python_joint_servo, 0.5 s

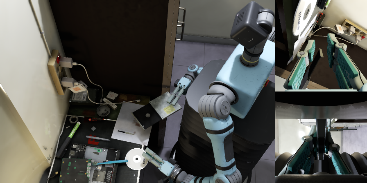R joints 3 -4 64 86 -89 -23, 285 48 776, -1 100 0, -1 0 -100, 11. L joints -42 24 80 11 47 -51, 236 332 745, 99 -11 -10, 14 46 88, 25. Torso joints 319. Camera -108 881 2258, 32 -45 -83, -82 -57 -2
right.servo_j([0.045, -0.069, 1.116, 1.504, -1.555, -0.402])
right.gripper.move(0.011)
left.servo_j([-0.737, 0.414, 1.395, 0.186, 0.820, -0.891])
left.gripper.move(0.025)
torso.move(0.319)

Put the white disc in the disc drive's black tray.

right.servo_j([0.046, -0.069, 1.112, 1.507, -1.555, -0.406])
right.gripper.move(0.000)
left.servo_j([-0.555, 0.328, 0.786, 0.130, 1.332, -1.192])
